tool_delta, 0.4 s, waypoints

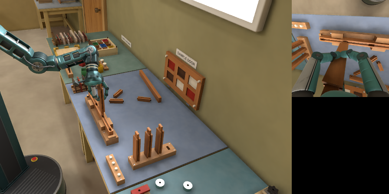R -220 738 1032, 17 98 -14, 3 13 99, 12, tips 0 -7 146, 7 4 147, -25 14 153. Base. Camera 939, 2 57 82, 100 -4 0

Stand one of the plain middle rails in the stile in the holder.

R498501504500500500488t500512492i479488483m536479477
